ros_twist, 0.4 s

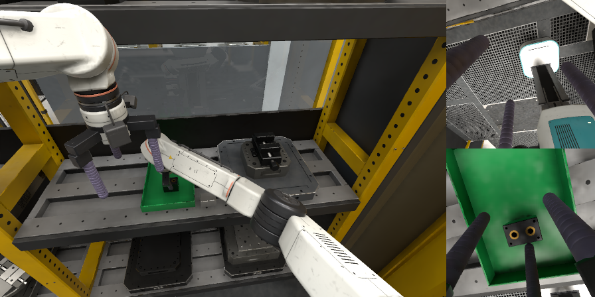R 778 121 67, 42 0 -91, 45 -86 21, 88. L 491 153 379, 0 0 -100, 0 -100 0, 116. Camera 140 0 703, 77 -11 -63, -14 -99 1

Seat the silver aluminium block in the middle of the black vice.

right_twist: {linear: {x: -0.102, y: -0.154, z: 0.044}, angular: {x: 0.00, y: 0.19, z: -0.02}}
right_gripper: {position: 0.082}
left_twist: {linear: {x: 0.000, y: -0.001, z: 0.000}, angular: {x: 0.00, y: 0.00, z: 0.00}}
left_gripper: {position: 0.116}
